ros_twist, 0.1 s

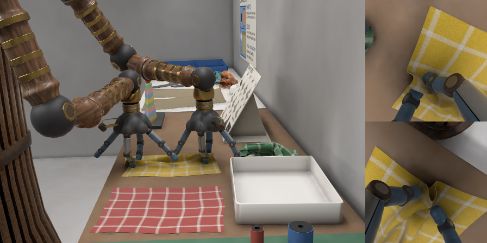R 337 159 18, 0 0 -100, 20 98 0, 29, tips 0 -25 178, 146 0 158, 0 23 179, -146 0 157. L 587 162 19, 0 0 -100, -26 -97 0, 0, tips 0 6 179, 116 0 177, 0 -12 179, -124 0 174. Base. Camera 589 -1220 522, -6 97 -26, 100 5 -4

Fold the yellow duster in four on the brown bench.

right_twist: {linear: {x: 0.000, y: 0.000, z: 0.000}, angular: {x: 0.00, y: 0.00, z: 0.00}}
right_gripper: {position: 0.021}
right_thumb: {thumb_x: 0.000, thumb_y: 0.014, thumb_z: 0.001}
right_index: {index_x: 0.000, index_y: 0.000, index_z: 0.000}
right_middle: {middle_x: 0.000, middle_y: -0.014, middle_z: 0.000}
right_ring: {ring_x: 0.000, ring_y: 0.000, ring_z: 0.000}
left_twist: {linear: {x: 0.000, y: 0.000, z: 0.000}, angular: {x: 0.00, y: 0.00, z: 0.00}}
left_gripper: {position: 0.000}
left_thumb: {thumb_x: 0.000, thumb_y: 0.000, thumb_z: 0.000}
left_index: {index_x: 0.000, index_y: 0.000, index_z: 0.000}
left_middle: {middle_x: 0.000, middle_y: 0.000, middle_z: 0.000}
left_ring: {ring_x: 0.000, ring_y: 0.000, ring_z: 0.000}
cmd_vel: {linear: {x: 0.000, y: 0.000}, angular: {z: 0.00}}
